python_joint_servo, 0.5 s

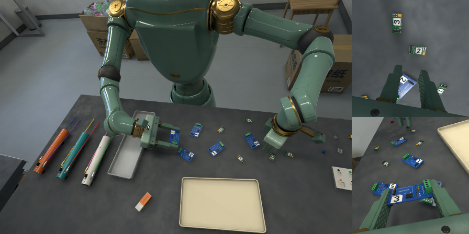R joints 75 -3 -58 52 -98 80 -90, 546 168 70, -24 85 -47, 97 26 -2, 59. L joints 82 77 -70 91 -125 109 46, 474 484 49, 0 -8 -100, 92 -38 3, 28. Torso joints 249. Camera 820 384 664, -49 -34 -80, -36 92 -17
right.servo_j([1.314, -0.055, -1.021, 0.916, -1.707, 1.392, -1.573])
right.gripper.move(0.059)
left.servo_j([1.432, 1.344, -1.223, 1.594, -2.180, 1.908, 0.803])
left.gripper.move(0.028)
torso.move(0.249)

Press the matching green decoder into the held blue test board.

right.gripper.move(0.049)
left.servo_j([1.395, 1.381, -1.236, 1.479, -2.238, 1.883, 0.854])
